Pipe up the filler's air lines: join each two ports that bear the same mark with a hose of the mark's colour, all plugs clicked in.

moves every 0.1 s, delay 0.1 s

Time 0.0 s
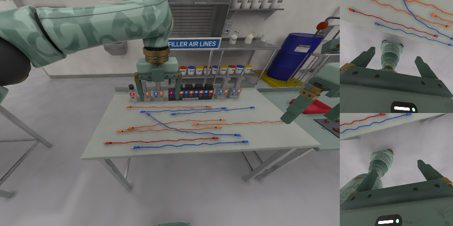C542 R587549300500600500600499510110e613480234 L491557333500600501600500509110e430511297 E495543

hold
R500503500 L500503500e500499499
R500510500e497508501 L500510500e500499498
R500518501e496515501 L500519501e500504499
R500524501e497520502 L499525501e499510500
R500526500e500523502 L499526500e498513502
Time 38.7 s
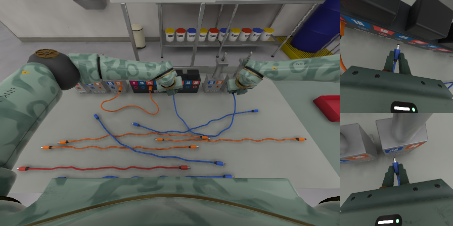C558 R587615359518589541598480502014e616528288 L505615357518589541598479502014e431544310 E500558

hold
hold
R500499502 L498500504500501500500
R500499506500499500500 L498501508500502500500
R500500509 L498501511500502500500
R500500511 L499500512
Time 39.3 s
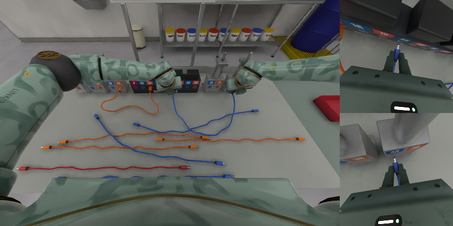C558 R586616361518589541598480502014e615529289 L504616359519589541598479501014e431545310 E500558

R500499512501500500500 L500499513501500500500
R499499513503499500500 L499499514503499500500
R499499516504499500500 L500500516504499500500
R499499517504499500500 L500500518505500500500
R499499517504499500500 L500500518
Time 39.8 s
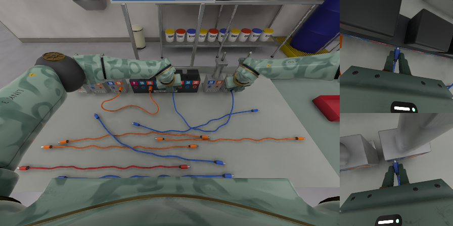C558 R586616366518589542598479502014e613530293 L504616365518589541598479501014e433546311 E500558

R499499514 L500499513
R499499508502499500500 L500499510502500500500
R499499504501499500500 L500499506501500499500
R499499500500499500500 L500499502501500499500
R499499497499499500500 L499499499500500499500
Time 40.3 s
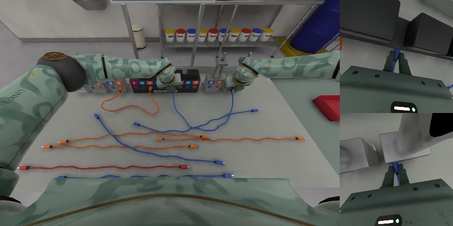C558 R587616366518589542598479502014e612530293 L504616365518589541598480501014e434546310 E500558

R499499497 L499499499
hold
hold
R499499499500500500500 B500500500
hold
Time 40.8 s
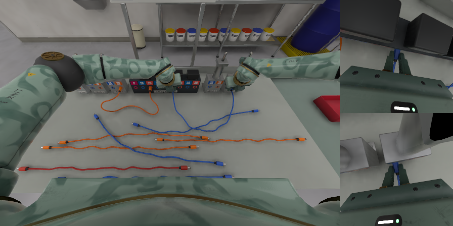C558 R587616365518589542598479503014e613530291 L504616364519589541598479500014e433546309 E500558

hold
hold
R500499499500500500520 L499500499500500501520
hold
L500499499
R500499499
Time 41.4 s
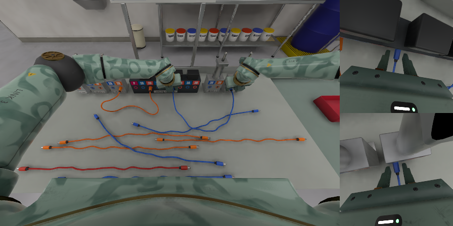C558 R587616365518589542598479503034e613530291 L504616364519589541598480500034e433546310 E500558

R499497497 L500497497
R498490491 L498490493
R498483485500502501500 L494483486500499500500
R500477480500506501500 L489477479500495501500
R504479479500511501500 L484479476500491501500
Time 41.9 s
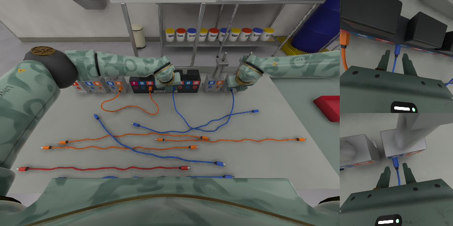C558 R586611361518589541598480501034e615527289 L502611360518589541598480502034e430543310 E500558

R509486483500515502500 L481486478500487502500
R512494487500518502500 L480494480499485503500
R513498489500519503500 L480498481499484503500
R513500488500519503500 L480500481499484503500
R513500488500519502500 L480501481499484503500
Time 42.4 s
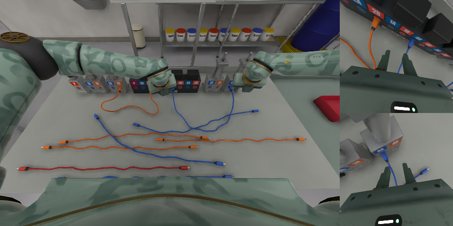C558 R591606353525590535595484472034e619524284 L493606349504590543595483525034e424536309 E500558

R512500489501519502500 L480502481499484503500
R513501489501519502500 L480503481499484503500
R513502489501518502500 L481503482499484503500
R513502489501518502500 L481503481498484503500
R512502489501518502500 L481504481498484502500
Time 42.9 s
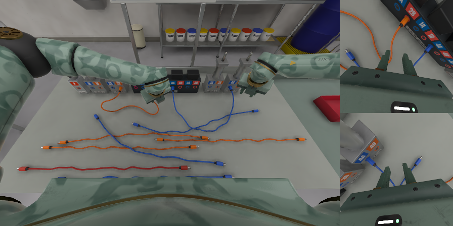C558 R598607347532591527581489442034e621525282 L483608339488591541585488552034e422533309 E500558

R512502489502519501500 L480504481498484502500
R513502489502519501500 L480505480498484503500
R512502489502519501500 L481504480498484503500
R512503489502519501500 L481504480498484502500e494506498
R512503488502519501500 L481505479498485502500
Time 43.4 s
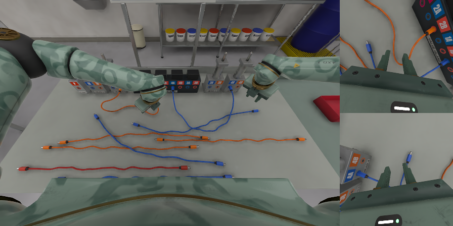C558 R604608342537591518557493418034e623526280 L473610329474591532566493574034e420534308 E500558

R512504488502518501500 L481506479498485502500
R512506489502518501500 L481506479498484502500
R512509490502518501500 L482506480497484502500
R512511490502518501500 L483506481497485501500
R510512490502515500500 L485506483498487501500
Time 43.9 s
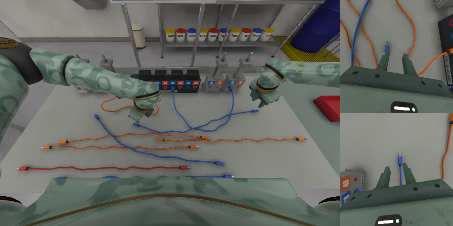C558 R611612336540591509526498404034e625529278 L463613319464591519543498590034e416537307 E500558

R507509492502511500500 L488505487499491501500
R505506495501507500500 L493503492499495501500
L497501496
L499500499500499500500
hold
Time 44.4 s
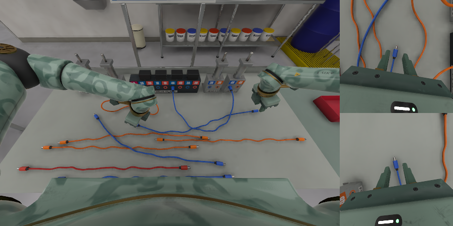C558 R614616334540591504511500401034e626532277 L459615314461591513532500595034e413539306 E500558

hold
hold
R502506501 L500506499
R504512502500499500500 L500512499500501500500
R505519502500498500500 L501519499
R504522502 L501522499500501500500
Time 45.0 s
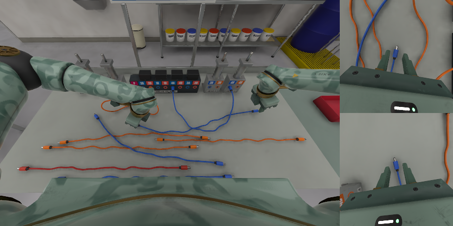C558 R615619334540591504512499401034e625533278 L459618314461591513532500595034e413541306 E500558

R502520501 L500521499
R501514500 L500515500
R500507500 L499508500
hold
hold
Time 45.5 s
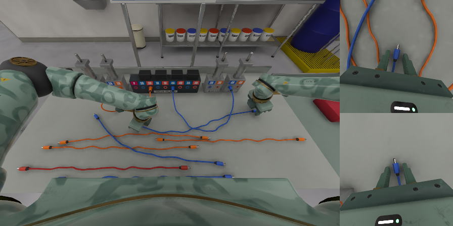C558 R616627335540591505513499401034e624537279 L459627314461591513533500595034e415547306 E500558

R499500499500499500466 L500499499500500500466
hold
hold
hold
hold
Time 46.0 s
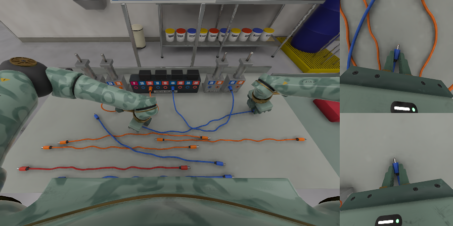C558 R616627335540591505514500401014e624537279 L459627314461591513533500595015e415547306 E500558

hold
R500490499 L501491500
R499481501501499500500 L502482502500501500500
R493474505501494500500 L508474509501505499500
R487472509501489500500 L515472517501510499500
R482476513502484501500 L521476524502514499500
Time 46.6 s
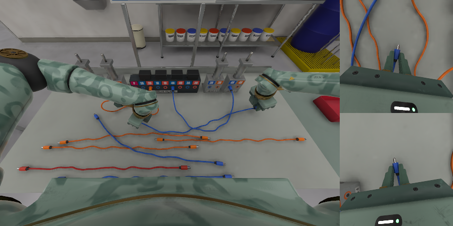C558 R614619336540591509520501402014e625534278 L461619317463591516537499593014e415542306 E500558

R480483515502482501500 L524483527502515499500
R479486515502481501500 L525486528503515499500
R478486515502482501500 L525486527503515498500
R478487514502482502500 L525486526502516498500
R477488513502481502500 L526487525502516498500
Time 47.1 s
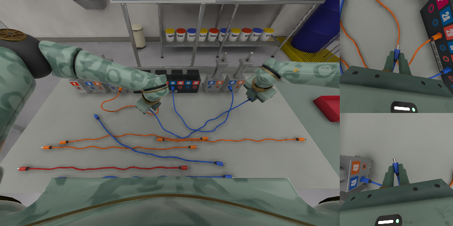C558 R604611343534591522547504412014e625530278 L472611329469591527558495581014e423534309 E500558

R476490513502481502500 L527489524502515497500
R475491512502482502500 L529491522502516497500
R473493510502482502500 L530493519502516497500
R472495508502481502500 L532495517502516497500
R472497506501481502500e496497505 L533497515502515497500
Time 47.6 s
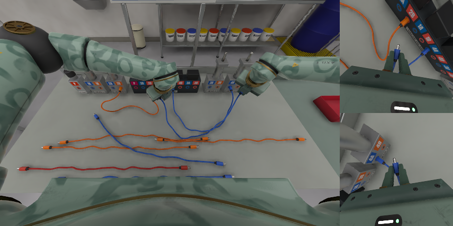C558 R590606350520591536576509435014e623528280 L488605342484591538581490558014e430532310 E500558

R471498505501482502500e495497506 L534499513502515497500
R470499505501482503500e495499506 L535500511502516497500
R469501504501482503500 L536500510502516497500
R470501503501481503500 L536501510501515497500
R469501503501481502500 L536501510501515497500
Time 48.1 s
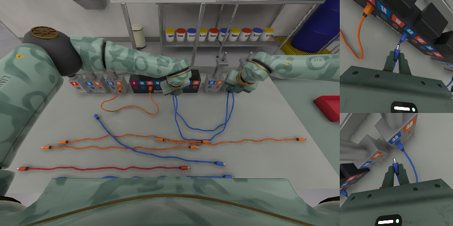C558 R576606353506591541591512461014e621527283 L505605349497590543592485536014e439534311 E500558

R469501504501482502500 L536501510501516497500
R470503504501482503500 L534503510501516497500
R475511505500483503500 L529512511501514497500e515520497
R481520507500486502500 L523520511501512497500
R488523508500491501500 L513523510500508498500
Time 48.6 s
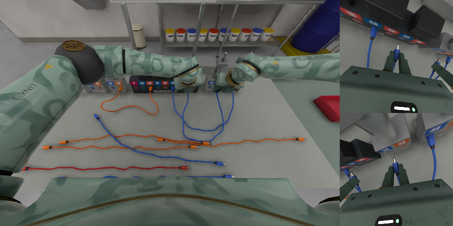C558 R560609356487590541599517495014e616529288 L524609355514589542598481507014e449540310 E500558

R495519506500495501500 L504519507500504499500
R500510503 L499511503
hold
hold
hold
R499499504 L499500504
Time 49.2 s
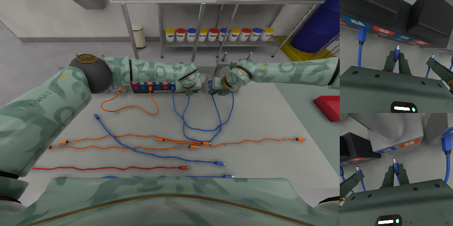C558 R558616358483590540598518502014e613534291 L526615358518589542598480502014e452547309 E500558

R499498508 L499500509500501500500
R499499511 L499500511
R499499512501499500500 L500500511
R499499513502500500500 L500499512501500499500
R500499514 L500499514503500499500
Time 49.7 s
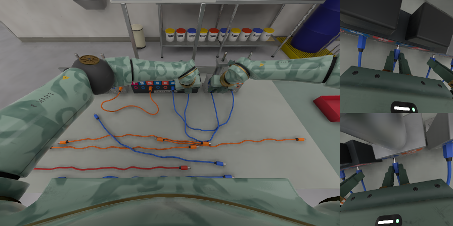C558 R558616362483590540598518502014e611534293 L525616362518589541598480501015e453547309 E500558

R499499516503500500500 L500499517504500500500
R499499517504500500500 L500499518504499500500
R500499516 L500499517
L500499513504500499500
R500498508 L500499509503500499500
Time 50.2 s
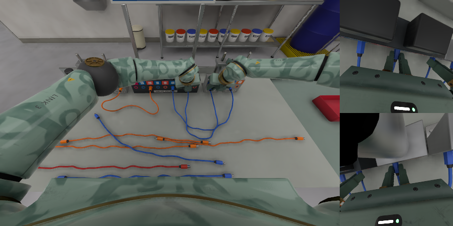C558 R558616367484590541599517502014e609536296 L525616366517589542598480502014e456548309 E500558

R500498504501500500500 L500499505502500499500
R500498500500500500500 L500499502501501499500
R499498497500500500500 L500499499500501500500
R499498497 L500499499500500500500
hold
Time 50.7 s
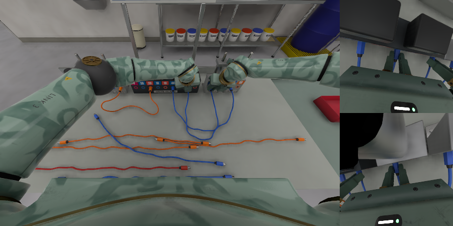C558 R558616365484590540599517502014e610535294 L525616364519589541598479501014e454548308 E500558

hold
R500499499 B500500500
hold
L500499499
hold
R500499499500500500520 L500499499500500500520
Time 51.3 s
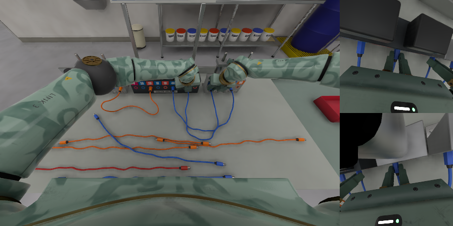C558 R558616365484590541599517502014e610535294 L525616364518589541598479501014e454548308 E500558

hold
hold
hold
R500499499
R501493494 L498494495
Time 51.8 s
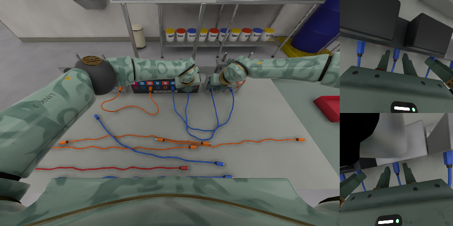C558 R558616365484590541599517502034e610535294 L525616364518589541598479501034e454548308 E500558

R502485488 L497486489
R510479481500503500500 L493479482500497500500
R519476475499507500500 L489477475500494501500
R528482472499512499500 L486483473500489502500
R534492473499516498500 L485491474500485503500
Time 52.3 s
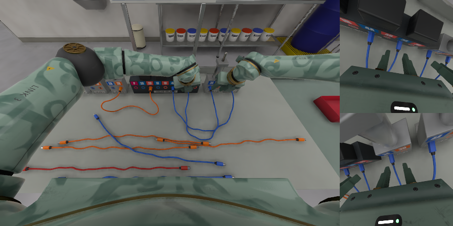C558 R562609358485590541599517498034e617530288 L523608357517589542598480505034e449541310 E500558

R537498475499519498500 L485497475499483503500
R538499476499519498500 L485499475499483503500
R538500475499519497500 L485499475499483503500
R537500474499519497500 L485500475499483502500
R537501474499519498500 L485501475499483502500
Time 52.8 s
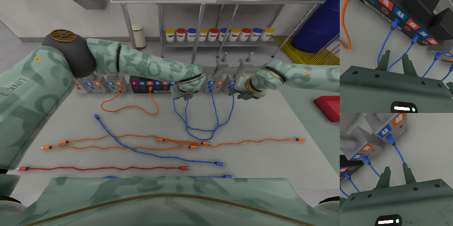C558 R583606343504591542592513464034e627529274 L515606343499590544592484535034e447535311 E500558

R538503474499519498500 L485503474498483503500
R537504475499519498500 L486504474498483503500e505502500
R537504474499519498500 L486504474498483503500
R537504474498519498500 L485504474498483502500
R536504474498518498500 L486503474498483502500
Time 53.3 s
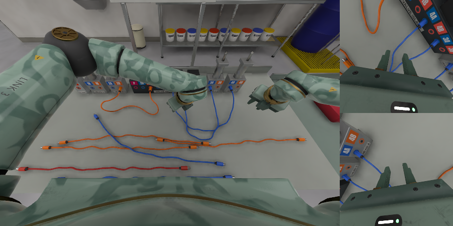C558 R600608331518591537577511437034e635532259 L508607331484591539580488560034e449534310 E500558

R537505474498519498500 L486504474498483502500
R536505474498519498500 L486505474498483502500
R536504474498519498500 L486505474498483502500
R535504473498519498500 L486504473498483502500
R536504473498519498500 L486504473498483502500
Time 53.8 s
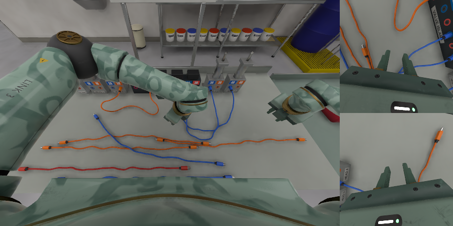C558 R620610317531591526552506415034e638535245 L500610317471591529558492581034e449536310 E500558

R536505473498518499500 L486504473498484502500e496512499
R536505473498518499500 L486505474497484501500
R536506472498519499500 L487505473497483501500
R534506474498518499500 L487506474498484501500
R532507475498517499500 L488507475498485501500
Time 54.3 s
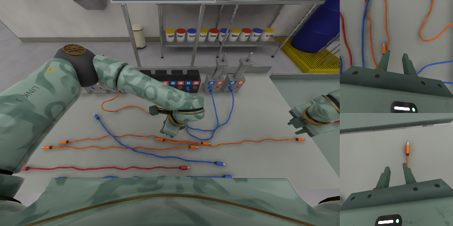C558 R641614302539591509517502401034e640538233 L493613302462591513528498596034e447542310 E500558

R525505481498513499500 L491506481498488501500
R518503486499509500500 L493504486498491500500
R509501493499505500500 L496502492
R503500497
hold
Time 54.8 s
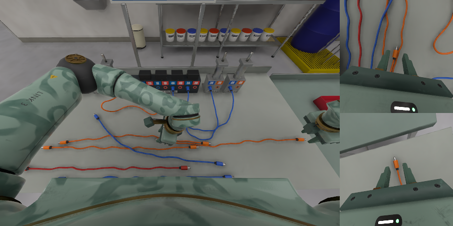C558 R651616294540592499499500400034e639539228 L489616295460591505512500599034e444547310 E500558

hold
L500499500
hold
R499500500
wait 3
R501503501 L492504499500500500491
R503508501500499500500 L484509497500501500478
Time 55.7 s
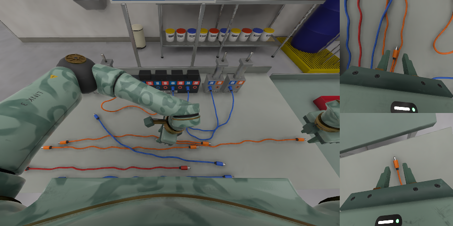C558 R650616294541591499499500400034e639539228 L489615295460591505513500599034e444547310 E500558

R505515501 L476516496500502500500
R505520501500498500500 L474521496500502500500
R503521501 L483522498e490506499
R501519500 L494519499500501500500e500505499
R501511500 L499511500
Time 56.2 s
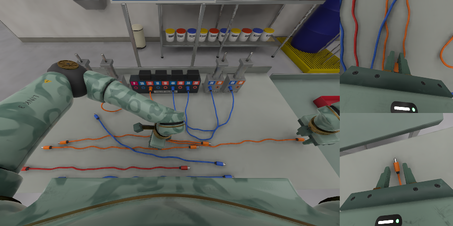C558 R653624295540591500501499400034e640538233 L479624293460591506515500599012e436550309 E500558

L500503501500500500527
L500500505
L503499509500500500520
R500500500 L509499507
L514500501501500500494
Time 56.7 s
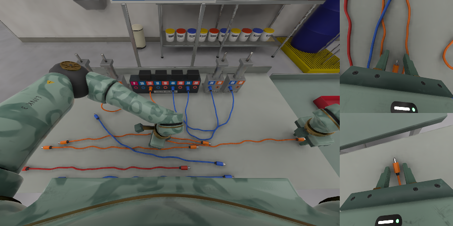C558 R653627295540591500501499400034e639538234 L479627295460591506515500599034e437551309 E500558

L517500497
L518500496500500500495
L517499497
L515500497
L509500498
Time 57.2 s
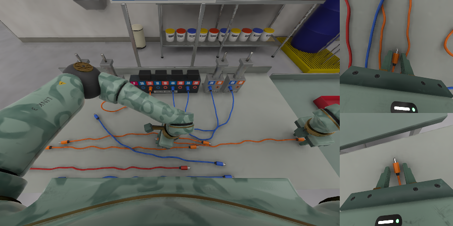C558 R653627295540591500501500400034e639538234 L488627295460591506515500599023e445552309 E500558

hold
L500499500
R500499500501500500466 L500499500500500500477
hold
R500500500500500500500 L500500499
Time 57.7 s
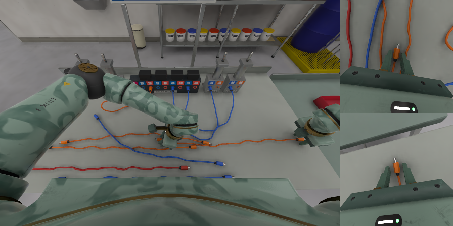C558 R653627295540591500501500400020e639538234 L490627295460591506515500599015e447552308 E500558

hold
hold
R499500499
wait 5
L499501500
hold
hold
R500491500 L499492500
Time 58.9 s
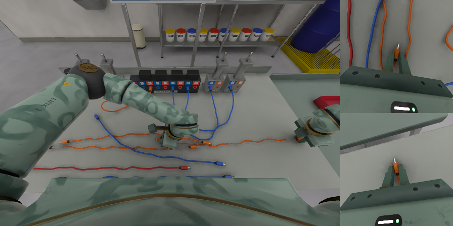C558 R652627295540591501501500400014e639538234 L490627295460591506515500599014e447552309 E500558

R499481502500499500500 L500483502500501500500
R494474512499494500500 L502475512501505499500
R489473522498489499500 L504473523502510499500
R484477532497484499500 L506477532502514500500
R482483536497482500500 L508483535502516500500
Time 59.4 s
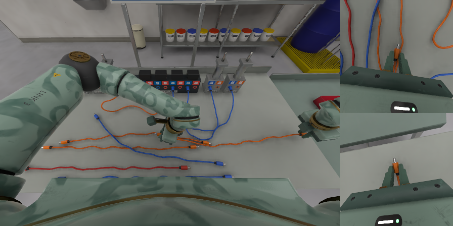C558 R650618300540591503510499400014e639538234 L491618300461592510522499597014e447544310 E500558

R481487537497482500500 L508486536502516499500
R481488536498482499500 L508487537503516498500
R480487537498481499500 L508487537503517498500e495488501
R481487536497481499500 L508488536503517499500
R480488534497482499500 L508489534502516499500
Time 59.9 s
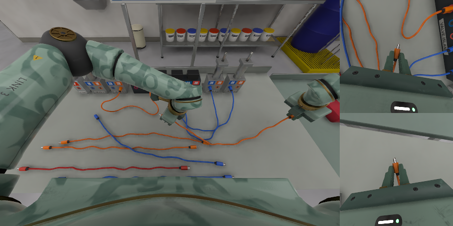C558 R641611319540591511541493409014e638535248 L495610318467591524550495587014e447534311 E500558

R480490531498482499500 L509490532502516498500
R478493528498482499500 L510492528502516498500
R477494525498481498500 L510494525502516498500
R476496523498481498500 L511496523502517498500
R476497520499482498500 L511497520502516497500
